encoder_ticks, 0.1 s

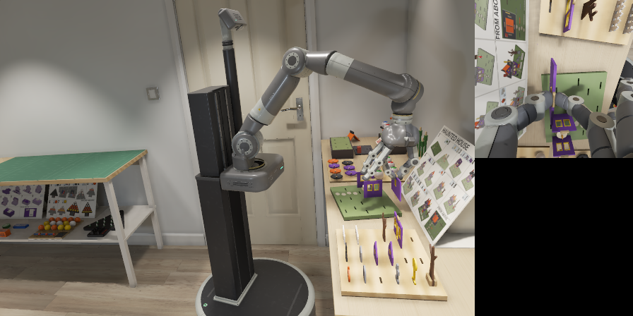R joints -12 32 -28 82 -12 86 120, 641 -87 173, -7 -2 -100, -95 -30 7, 0, tips 0 -12 175, 30 103 173, 0 9 178, -30 98 175. Torso joints 659. Base. Camera 685 -1289 649, -45 84 -31, 89 43 -12
1915,2416,1728,2985,1911,3027,3413,0,0,-12,175,30,103,173,0,9,178,-30,98,175,659,0,0,2048

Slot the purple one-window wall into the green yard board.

1849,2372,1727,3032,1895,3028,3464,0,0,0,170,30,108,169,0,-11,168,-30,95,177,659,0,0,2048
